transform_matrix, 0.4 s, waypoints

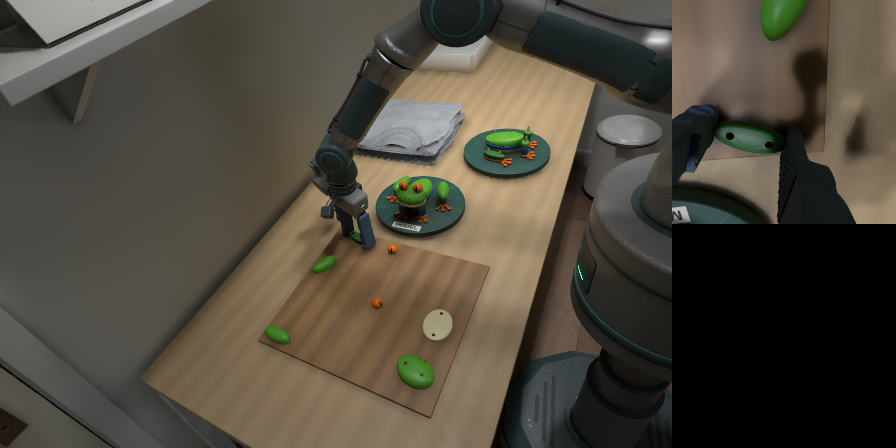R 676 -21 20, 7 -4 -100, 88 -47 8, 59. Base. Camera 302 673 748, 38 -65 -66, -92 -35 -18
matrix: 0.467 0.882 0.068 0.676 0.884 -0.466 -0.037 -0.021 -0.001 0.078 -0.997 0.020; gripper: 0.059
base: 0.000 0.000 0.000

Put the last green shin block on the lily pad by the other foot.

matrix: 0.374 0.924 0.077 0.672 0.927 -0.373 -0.031 -0.029 0.001 0.083 -0.997 0.131; gripper: 0.054
